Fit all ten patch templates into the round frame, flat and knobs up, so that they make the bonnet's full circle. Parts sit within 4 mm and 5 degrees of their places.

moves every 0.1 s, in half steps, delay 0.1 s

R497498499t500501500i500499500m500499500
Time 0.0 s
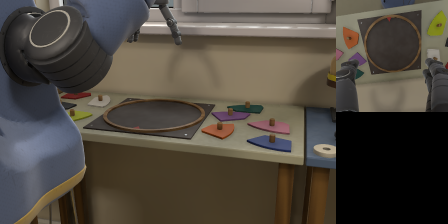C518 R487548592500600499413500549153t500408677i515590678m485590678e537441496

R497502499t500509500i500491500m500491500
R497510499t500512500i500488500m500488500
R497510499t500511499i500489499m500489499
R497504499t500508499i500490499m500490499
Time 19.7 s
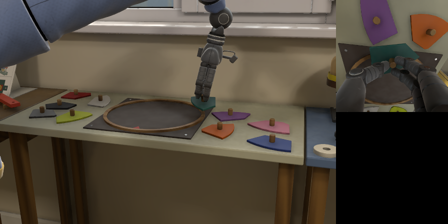C518 R525596578479598495491492401006t500483677i515515678m485508677e518479478

R420498460498418501500
R420498460498418501500
R420496460498420501500e467452519
R420496460499418498500e466450517
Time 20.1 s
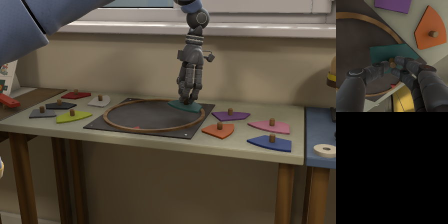C518 R509596569485597483549492413006t500483677i515515678m485508677e512468481

R420498460499420498500e468454516
R425502462498426501500e471462514
R433510467498434501500e489488509
R451524475498452501500e512524505
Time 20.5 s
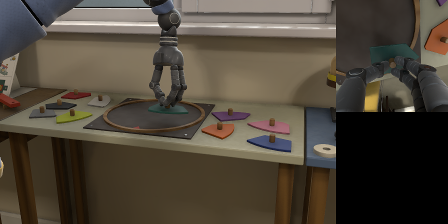C518 R493596561497597478587491452006t500483677i515515678m485508677e506460483

R471538485498472501500e519538510
R487538494499486503500
R493524499
R496510500
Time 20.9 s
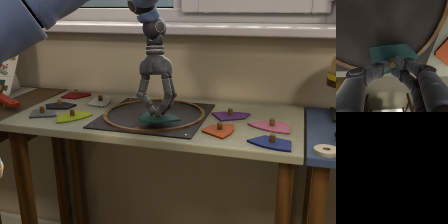C518 R488604558501597477595492470006t500483677i515515678m485508677e509466485

R496500500502502499500
hold
hold
hold
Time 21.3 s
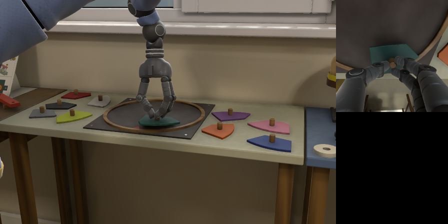C518 R488605558501597478595492470006t500483677i515515678m485508677e509466484

hold
R498498501
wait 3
R497502499498500497500
R498508501497502495500
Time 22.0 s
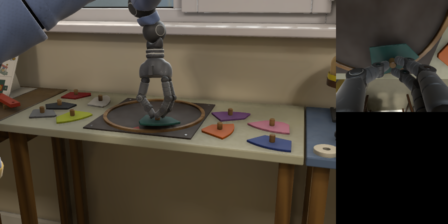C518 R488605558502597477595491470006t500483677i515515678m485508677e509466485

R498512501496502493500
R497512499496502493500
R496508498
R495504496
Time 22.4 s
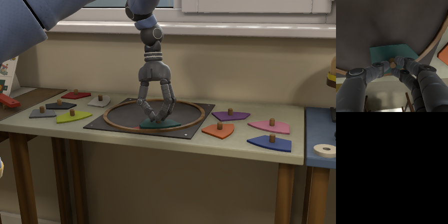C518 R488608558505597475594487469006t500483677i515515678m485508677e507467489

R497502495
R495502496500502500500
hold
R497500499
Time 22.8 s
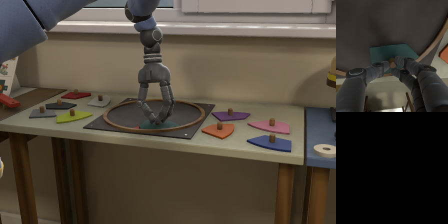C518 R488609558505597475594487468006t500483677i515515678m485508677e508468489

hold
R497498499
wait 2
R497498499t500501500i500498499
R497500499t500499500i500499500
Rt500498500i500502500m500502500
Rt500497500i500503500m500503500
